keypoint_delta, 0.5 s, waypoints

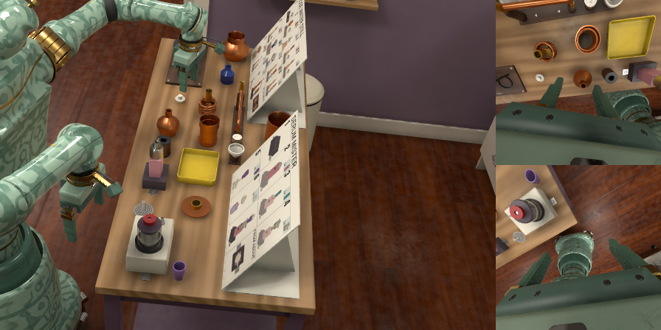R -236 1066 988, 0 100 0, -31 0 -95, 110. L -52 1114 1597, 1 100 0, -40 1 -92, 56. Base. Camera 2066, 7 66 75, 99 -11 0

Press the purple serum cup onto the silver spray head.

R502500502499501499499500499 L501501502500501499500501499 B532535601
